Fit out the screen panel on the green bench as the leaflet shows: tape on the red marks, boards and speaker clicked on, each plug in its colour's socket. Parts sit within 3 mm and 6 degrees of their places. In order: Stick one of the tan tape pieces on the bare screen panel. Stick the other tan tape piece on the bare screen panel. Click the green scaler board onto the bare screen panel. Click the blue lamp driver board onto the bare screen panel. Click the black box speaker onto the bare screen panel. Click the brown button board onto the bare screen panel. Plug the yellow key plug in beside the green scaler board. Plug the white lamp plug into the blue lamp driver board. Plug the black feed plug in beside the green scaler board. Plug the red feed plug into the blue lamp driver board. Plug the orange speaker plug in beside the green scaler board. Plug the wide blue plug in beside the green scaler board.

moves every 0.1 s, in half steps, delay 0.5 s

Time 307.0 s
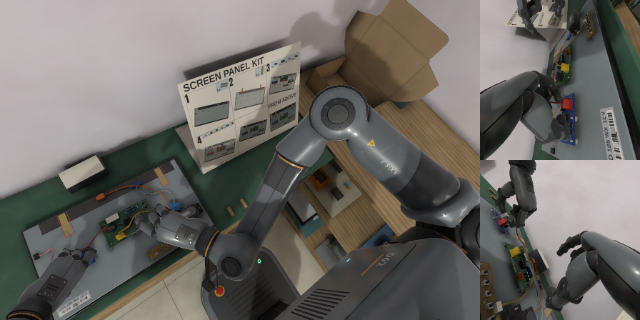C563 R473658282453574548420441512037t517511614i527586621m506544575r487541566e557585317 L428676256469590531454514412011t517474608i526435607m506457575r487460567e481627150

R459500519469518503500i500495500 L496524495i500496506
R459506519470520505500i500497500 L496522495i500495507
R459510519471520503500t500501500i500497500 L496514495i500494507
R459514519470518502500t500503500e494522492 L496504495i500493507
R460520518470518505500t500501500i500497499m500500499 L496492498
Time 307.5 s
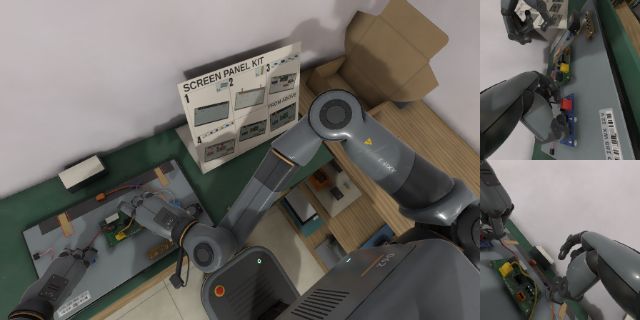C563 R463658286458584533427447543017t518523608i526570609m506544575r487541566e558591319 L428677256469590531454514412011t517474608i526436606m506457575r487460567e481628150

R462524520470518505500t500506498i499493497m500500497r500500498 L497480500500500503500i500494505
R464528520470518505500t500501500i500499500m500500499r500499500 L504470505508500512500i500496502
R466526521470520505500i500502501m500500501 L508464506515500521500i500502498
R466528519470518505500 L511468507518500524500i500504496
R465528517470518505500m500500501r500500501 L508474506521500524500i500504496
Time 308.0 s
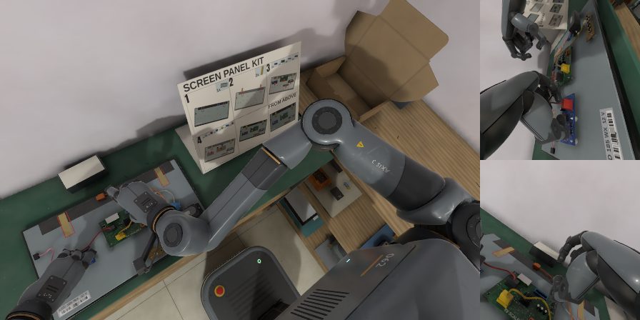C563 R452661290459590514439461569013t518525608i526566609m506544575r487541566e557598317 L428675255469590530454514412013t517474608i526433611m506457575r487460567e481627149

R463528518471518503500 L506480508521500524500
R464530520471518503500e484520472 L506480508518500524500
R466530519470520505500e478510468 L508482506514500520500
R469524516473518505500e478504468 L505490503510500512500
R476518512479514503500
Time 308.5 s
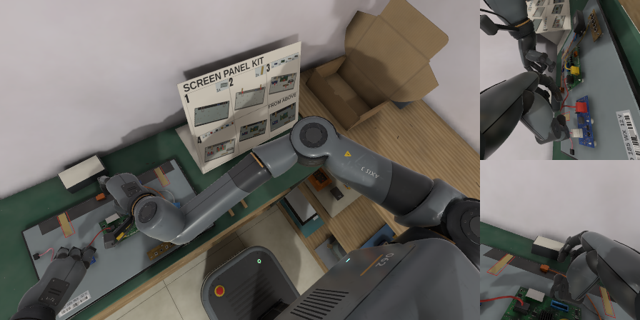C563 R442669295457590495454483587012t518526607i526566609m506544575r487540566e554608312 L429667258454579542451517414013t517474608i526433610m506457575r487460567e489629146

R484514509486508502500
hold
hold
R501498502
R501500502500502500500
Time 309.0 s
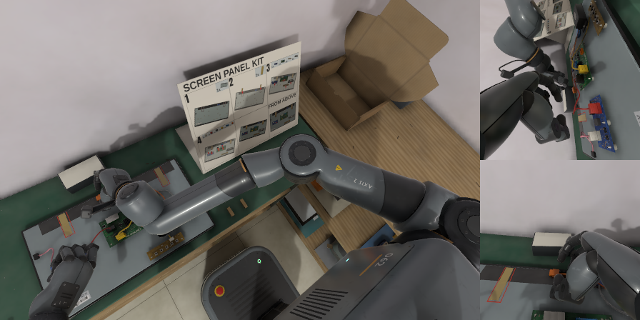C563 R432676299453586479469506595012t518526607i526566609m506544575r487540567e550612304 L430663259444566550448519416012t517474608i526433609m506457575r487460567e495633144

R500500500
hold
hold
R500500500
R500510500
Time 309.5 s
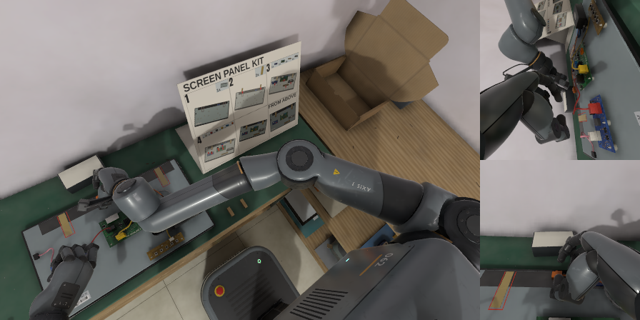C563 R432677299453585477471509595012t518526607i526566609m506544575r487540567e549613303 L430663259444566550448519416012t517474608i526433609m506457575r487460567e495633144

R499522498
R499524498
R500522500
R500516500
R502512499
R500508500
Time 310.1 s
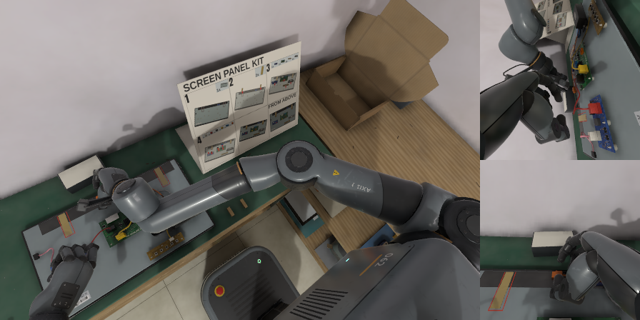C563 R431678299452585477471509595012t518526607i526566609m506544575r487540567e549614301 L430663259444566550448519416012t517474608i526433609m506457575r487460567e495633144

R500506500
hold
hold
R501502502507494496500
R501502502512488492500
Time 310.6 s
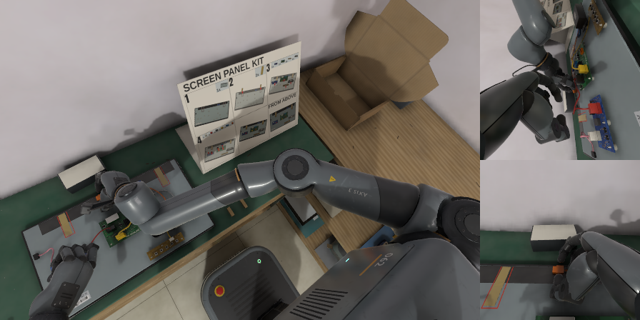C563 R431683299453585477471509595012t518526607i526566609m506544575r487540567e549617299 L430663259444566550448519416012t517474608i526433609m506457575r487460567e495633144

R500500503508490494500
R500498500
hold
hold
R500502500
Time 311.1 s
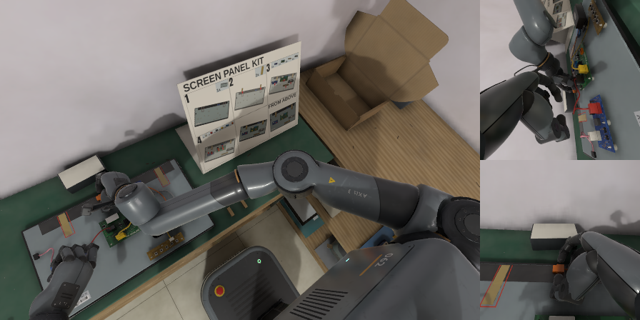C563 R431684299455587479468506595012t518526607i526566609m506544575r487540567e548617298 L430663259444566550448519416012t517474608i526433609m506457575r487460567e495633144

R500504500
hold
Rt499500500
hold
hold
Rt499505501i499495500
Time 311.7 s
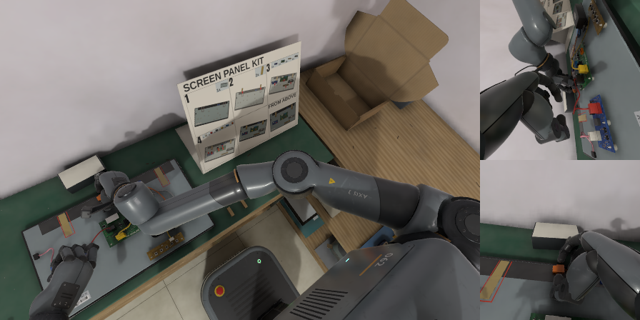C563 R431684299457588480465505594012t518526607i526566609m506544575r487540567e548617298 L430663259444566550448519416012t517474608i526433609m506457575r487460567e495633144

hold
Ri500495500
Rt500503500i500495500
Ri500495500 L498500501
Rt500503500i500495500
Rt500499500i500499500
Rt500503499i500497498m500500499r500500499
Rt500506498i499494497m500500497r500500497
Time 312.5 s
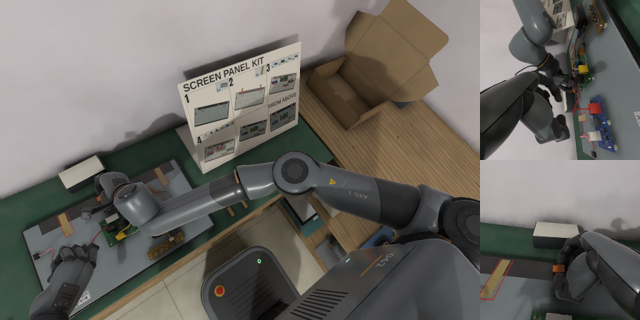C563 R432684299457588479465505594007t517529608i525561609m506544575r487540567e548617298 L430663259444566550448519416012t517474608i526433609m506457575r487460567e495633144

hold
Rm500500497r500500497
Rt500507498m500500497r500500497
Rm500500497r500500497
Rm500500497r500500497
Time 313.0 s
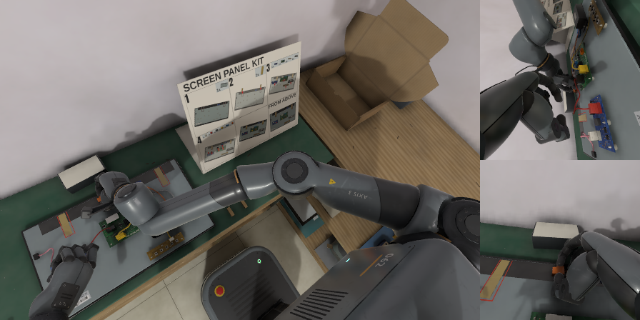C563 R431684299457588479465505594004t518529607i525556609m506544574r487540566e548617298 L430663259444566550448519416012t517474608i526433609m506457575r487460567e495633144

Rm500500497r500500497
hold
R500502503m500500497r500501498
R500496503
R501490504m500500497r500501498
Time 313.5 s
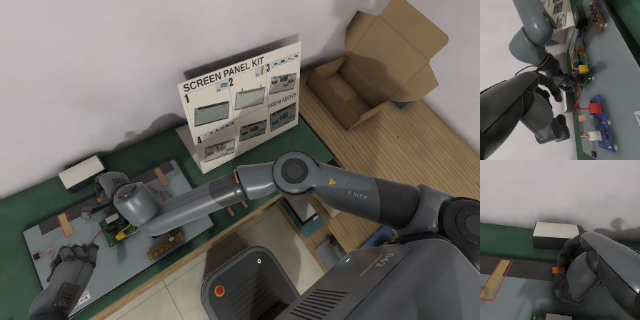C563 R431684299457588479465505594004t517530607i525556609m506544569r487540561e548617298 L430663259444566550448519417012t517474608i526433609m506457575r487460567e495633144

R501484502t501505498m500501498r500501498e499484511
R501480502t502503499i500496498r500501499
R504478502i500497498m500500501r500501501
R504482502t501503499m500499503r500500503
hold
Rm500500503r500499502
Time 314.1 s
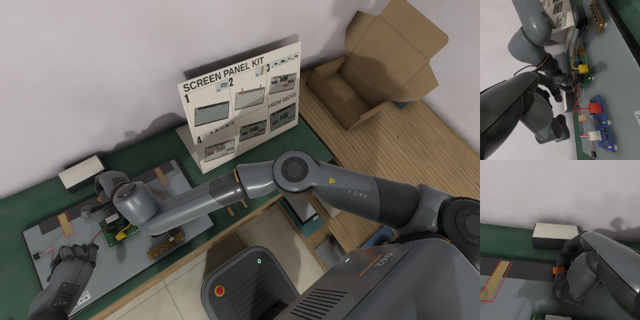C563 R431682299457588479465505594003t516530608i525556609m506544565r487541558e548615300 L430663259444566550448519417012t517474608i526433609m506457575r487460567e495633144

hold
hold
R514500507500502503500
R527498516500504503500
R536496524500504503500
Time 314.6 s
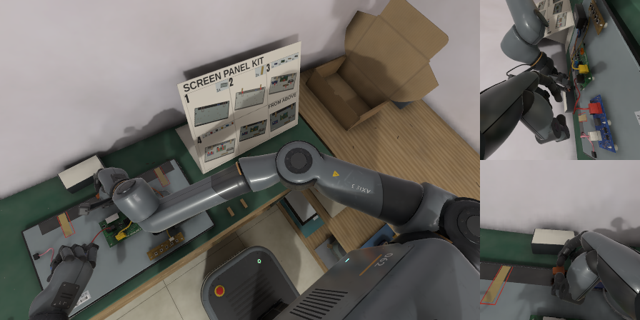C563 R432678300457588480465505594004t517530608i525556609m506544567r487542559e549613302 L430663259444566550448519417012t517474608i526433609m506457575r487460567e495633144

R542496525498504504500r500500501
R542500522497504505500e535494547
R537506519498504504500t501504498i500496498
R531508518498504501500t501503499m500500499r500500499
R527512516498502501500i500497499
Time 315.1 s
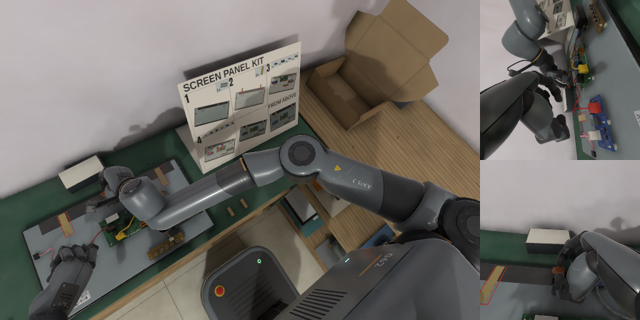C563 R437678303455587481467504594004t517530608i525556609m506544568r487541560e553612309 L430663259444566550448519417012t517474608i526433609m506457575r487460567e495633144

R523510515500502503500m500499500
R519510510498502501500r500500501
R511504504i500497498m500500501
hold
R500500500
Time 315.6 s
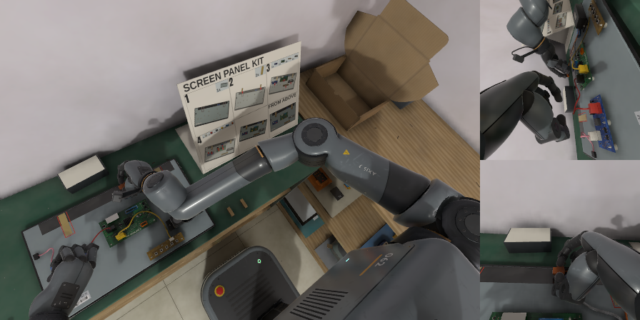C563 R446679308451585481470505595004t517530608i525556609m506544567r487541560e561613318 L430663259444566550448519417012t517474608i526433609m506457575r487460567e495633144

hold
hold
R503502497499504493500
R506504495500506487500
R505506496501504489500
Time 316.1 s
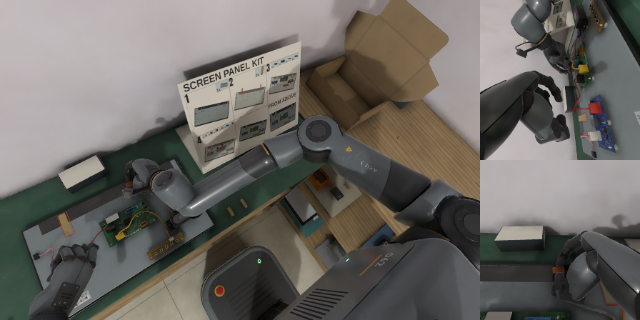C563 R449681310451585481471505596004t517530608i525556609m506544568r487541561e563613320 L430663259444566550448519416012t517474608i526433609m506457575r487460567e495633144

R503506500
R501506502
R500508500
R500508500
R500508500
R500510500e496498498
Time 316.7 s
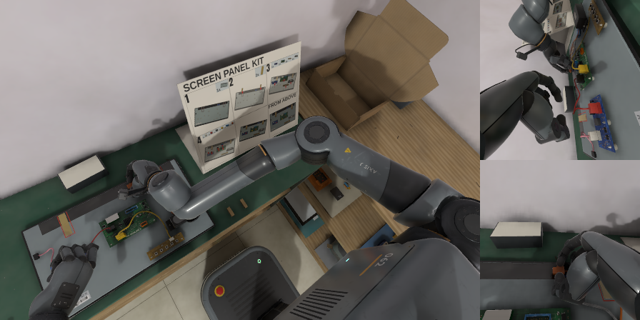C563 R450682309456588482475507596004t517530608i525556609m506544568r487541561e561613318 L430663259444566550448519416012t517474608i526433609m506457575r487460567e495633144

R500512500
hold
hold
hold
R500504500i500498500m500500501r500500501
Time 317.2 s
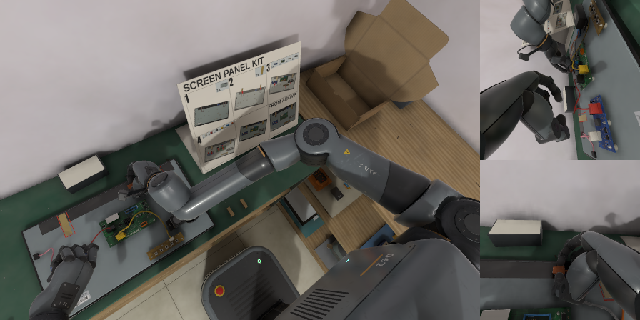C563 R450683309456588482475507597004t517530607i525556609m506544568r487541561e561613318 L430663259444566550448519417012t517474608i526433609m506457575r487460567e495633144

Rt500502500i500501500m500500503r500500503
R500502500t500501500i501505500m500500505r500499505
Rt500500501i501506500m500500505r500499505
R501500504501494502500m500500504r500499504
R504500505501486502500
hold
Rt499500499
R501500502r500501499
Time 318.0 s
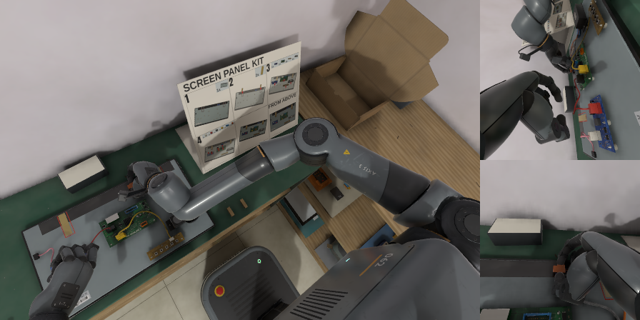C563 R450683309456588482475507596005t517530607i525559608m506544572r487540564e561613318 L430663259444566550448519416012t517474608i526433609m506457575r487460567e495633144

hold
hold
hold
hold
R501500502
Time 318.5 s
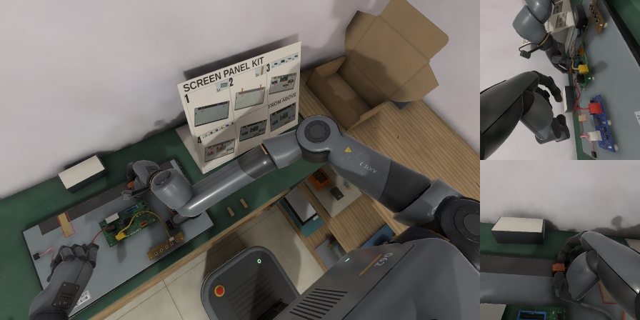C563 R450684309457588480469506595007t518530608i525563609m506544575r487540567e562613320 L430663259444566550448519416012t517474608i526433609m506457575r487460567e495633144

R501500502500498500500t499501500
hold
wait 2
R503498500
R504498499
R506498498
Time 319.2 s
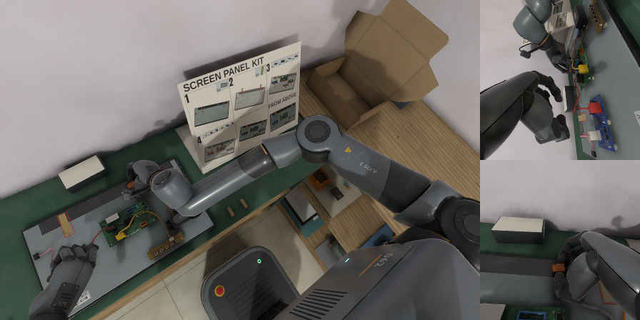C563 R450684310457588480468506595007t517530608i525563609m506544575r487541566e562613320 L430663259444566550448519416012t517474608i526433609m506457575r487460567e495633144

R505500496
R503500497
hold
hold
Rt499504500i499495500
hold
